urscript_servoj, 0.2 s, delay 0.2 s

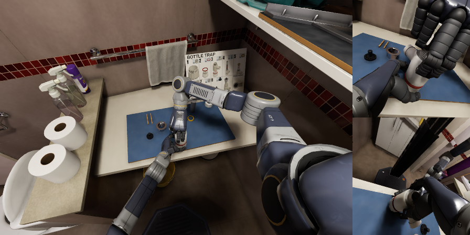R joints 24 70 -90 58 104 -100 -126, 451 -130 927, 0 3 -100, -94 34 1, 52, tips 15 13 124, 24 79 126, 6 80 126, -10 43 56, -22 42 51. L joints 78 -3 -116 76 -24 -14 92, 450 -128 839, 21 -81 -55, -97 -25 0, 59, tips 15 -10 124, 23 -83 125, 7 -84 125, -10 -41 65, -21 -39 60. Torso joints 666. Base. Head -14 52. Camera 107 -19 1520, 59 -15 -79, -24 -97 0
servoj([0.4259, 1.2234, -1.5742, 1.0057, 1.8234, -1.7522, -2.1929]) # right
rq_move(118) # right
set_thumb([0.015, 0.013, 0.124]) # right
set_index([0.024, 0.079, 0.126]) # right
set_middle([0.006, 0.080, 0.126]) # right
set_ring([-0.010, 0.043, 0.056]) # right
set_little([-0.022, 0.042, 0.051]) # right
servoj([1.3597, -0.0587, -2.0290, 1.3266, -0.4232, -0.2512, 1.6001]) # left
rq_move(99) # left
set_thumb([0.015, -0.010, 0.124]) # left
set_index([0.023, -0.083, 0.125]) # left
set_middle([0.007, -0.084, 0.125]) # left
set_ring([-0.010, -0.041, 0.065]) # left
set_little([-0.021, -0.039, 0.060]) # left
set_torso([0.666])
set_base([0.000, 0.000, 0.0000])
set_head([-0.2455, 0.9082])

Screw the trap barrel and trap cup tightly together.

servoj([0.4285, 1.2241, -1.5733, 1.0080, 1.8234, -1.7531, -2.1934]) # right
rq_move(158) # right
set_thumb([0.018, 0.049, 0.115]) # right
set_index([0.022, 0.060, 0.122]) # right
set_middle([0.006, 0.061, 0.121]) # right
set_ring([-0.010, 0.042, 0.056]) # right
set_little([-0.021, 0.041, 0.051]) # right
servoj([1.3805, -0.0656, -2.0371, 1.3240, -0.3898, -0.2482, 1.5567]) # left
rq_move(145) # left
set_thumb([0.016, -0.017, 0.124]) # left
set_index([0.024, -0.079, 0.125]) # left
set_middle([0.007, -0.079, 0.125]) # left
set_base([0.000, 0.000, 0.0001])
set_head([-0.2432, 0.9079])
